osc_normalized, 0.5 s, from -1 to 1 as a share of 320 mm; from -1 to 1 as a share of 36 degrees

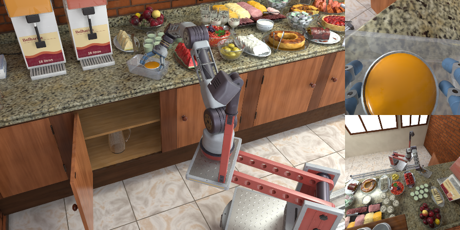R 836 -388 931, 35 56 -75, 94 -19 29, 112, tips 18 -64 147, 18 64 146, -18 64 147, -18 -66 147. Base. Camera 135 1158 1883, 27 -74 -62, -94 -34 -1

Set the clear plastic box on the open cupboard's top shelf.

[-0.044, -0.036, 0.172, -0.037, -0.021, -0.014, -0.63, 0.000, 0.009, 0.001, 0.000, -0.014, 0.005, 0.000, -0.011, 0.002, 0.000, 0.010, 0.000, 0.000, 0.000, 0.000]
